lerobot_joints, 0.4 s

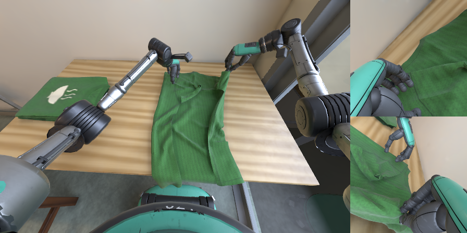R joints 74 23 -21 40 78 -87 -76, 676 -230 914, 12 21 -97, 26 94 24, 0, tips 15 38 125, 22 51 126, 4 49 126, -12 47 122, -28 49 110. L joints 65 12 -45 69 31 -71 24, 672 35 852, -1 -3 -100, -97 25 0, 37, tips 15 -20 124, 21 -73 125, 4 -73 125, -13 -73 121, -28 -76 109. Torso joints 211. Base. Head 3 46. Camera 149 4 1249, 57 4 -82, 5 -100 -1
{"right_j1.pos": 74.1, "right_j2.pos": 23.5, "right_j3.pos": -20.9, "right_j4.pos": 40.5, "right_j5.pos": 78.3, "right_j6.pos": -87.0, "right_j7.pos": -76.2, "right_grip.pos": 0, "right_thumb_x.pos": 15.0, "right_thumb_y.pos": 37.9, "right_thumb_z.pos": 125.1, "right_index_x.pos": 21.8, "right_index_y.pos": 50.8, "right_index_z.pos": 125.8, "right_middle_x.pos": 4.0, "right_middle_y.pos": 49.4, "right_middle_z.pos": 126.0, "right_ring_x.pos": -12.4, "right_ring_y.pos": 47.1, "right_ring_z.pos": 121.9, "right_little_x.pos": -27.9, "right_little_y.pos": 49.2, "right_little_z.pos": 109.5, "left_j1.pos": 64.7, "left_j2.pos": 11.7, "left_j3.pos": -45.2, "left_j4.pos": 69.5, "left_j5.pos": 31.1, "left_j6.pos": -70.9, "left_j7.pos": 23.6, "left_grip.pos": 39, "left_thumb_x.pos": 14.6, "left_thumb_y.pos": -20.4, "left_thumb_z.pos": 124.0, "left_index_x.pos": 21.3, "left_index_y.pos": -72.9, "left_index_z.pos": 125.0, "left_middle_x.pos": 4.0, "left_middle_y.pos": -72.8, "left_middle_z.pos": 125.1, "left_ring_x.pos": -13.0, "left_ring_y.pos": -73.3, "left_ring_z.pos": 121.3, "left_little_x.pos": -27.7, "left_little_y.pos": -75.5, "left_little_z.pos": 109.2, "t1.pos": 211.3, "forward.pos": 0.0, "left.pos": 0.0, "turn_left.pos": 0.0, "pan.pos": 2.9, "tilt.pos": 45.7}

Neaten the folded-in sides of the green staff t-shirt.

{"right_j1.pos": 74.1, "right_j2.pos": 23.5, "right_j3.pos": -20.9, "right_j4.pos": 40.5, "right_j5.pos": 78.4, "right_j6.pos": -87.0, "right_j7.pos": -76.2, "right_grip.pos": 0, "right_thumb_x.pos": 21.0, "right_thumb_y.pos": 82.8, "right_thumb_z.pos": 98.7, "right_index_x.pos": 17.7, "right_index_y.pos": 24.1, "right_index_z.pos": 111.6, "right_middle_x.pos": 5.1, "right_middle_y.pos": 36.1, "right_middle_z.pos": 118.5, "right_ring_x.pos": -12.4, "right_ring_y.pos": 47.0, "right_ring_z.pos": 121.9, "right_little_x.pos": -27.9, "right_little_y.pos": 49.5, "right_little_z.pos": 109.5, "left_j1.pos": 64.1, "left_j2.pos": 9.4, "left_j3.pos": -46.1, "left_j4.pos": 65.0, "left_j5.pos": 25.8, "left_j6.pos": -69.1, "left_j7.pos": 30.2, "left_grip.pos": 39, "left_thumb_x.pos": 14.7, "left_thumb_y.pos": -20.1, "left_thumb_z.pos": 124.0, "left_index_x.pos": 21.3, "left_index_y.pos": -73.0, "left_index_z.pos": 125.0, "left_middle_x.pos": 4.0, "left_middle_y.pos": -72.9, "left_middle_z.pos": 125.1, "left_ring_x.pos": -13.0, "left_ring_y.pos": -73.4, "left_ring_z.pos": 121.3, "left_little_x.pos": -27.6, "left_little_y.pos": -75.1, "left_little_z.pos": 109.1, "t1.pos": 211.3, "forward.pos": -0.2, "left.pos": 0.0, "turn_left.pos": 0.0, "pan.pos": 2.9, "tilt.pos": 45.7}
